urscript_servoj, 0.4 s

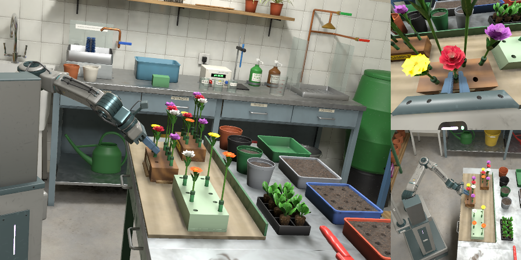R joints 39 77 -92 126 122 53 117, -91 -538 93, -38 -67 -64, -87 50 0, 12. Torso joints 509. Base. Camera -1358 470 637, 70 -66 -27, -65 -75 13
servoj([0.6884, 1.3416, -1.6031, 2.2023, 2.1218, 0.9212, 2.0446])
rq_move(227)
set_torso([0.509])
set_base([0.000, 0.000, 0.0000])

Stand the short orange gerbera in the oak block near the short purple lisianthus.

rq_move(203)
set_base([0.000, 0.000, -0.0002])
